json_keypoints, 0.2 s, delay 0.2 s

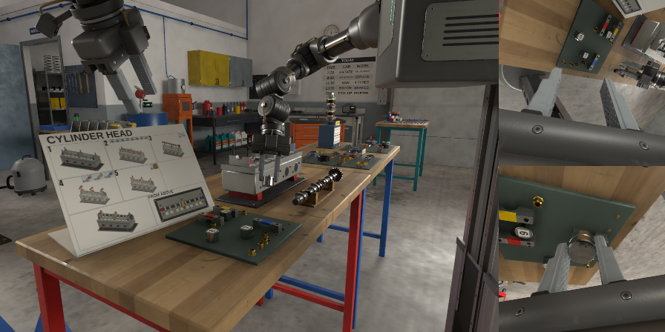R 397 -204 116, -3 43 -90, -98 -20 -7, 31. L 523 201 343, -4 -53 -85, -2 -85 53, 48. Base. Camera 197 679 343, 27 -94 -21, -96 -28 0
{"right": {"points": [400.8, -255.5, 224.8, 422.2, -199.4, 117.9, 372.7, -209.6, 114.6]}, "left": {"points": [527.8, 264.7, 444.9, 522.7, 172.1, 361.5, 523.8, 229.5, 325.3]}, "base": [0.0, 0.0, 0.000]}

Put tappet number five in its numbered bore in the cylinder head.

{"right": {"points": [401.4, -244.4, 226.0, 409.7, -154.1, 146.8, 389.6, -156.0, 145.1]}, "left": {"points": [490.5, 253.7, 346.8, 482.7, 134.9, 309.7, 483.8, 172.0, 252.9]}, "base": [-0.1, 0.0, 0.000]}
